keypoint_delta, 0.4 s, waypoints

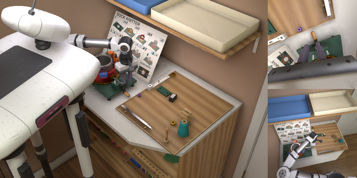R -59 1067 1294, 0 100 -1, -83 0 -55, 24. Base. Camera 1179, -1 66 75, 100 2 0

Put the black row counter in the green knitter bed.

R603506481518500480480500519
